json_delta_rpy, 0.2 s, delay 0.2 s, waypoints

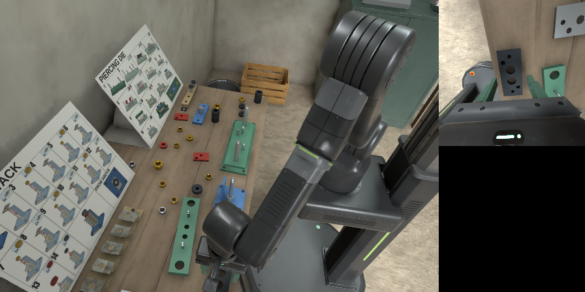R 378 359 47, 0 -1 -100, 100 -9 0, 64. Base. Camera 381 665 775, 6 -71 -70, -99 -14 6

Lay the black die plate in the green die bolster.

{"arm": {"position": {"x": 0.1, "y": 2.1, "z": -9.7}, "rotation": {"roll": 0.3, "pitch": -0.1, "yaw": 0.1}}, "base": {"forward": 0.0, "left": -0.2, "turn_left": 0.0}}
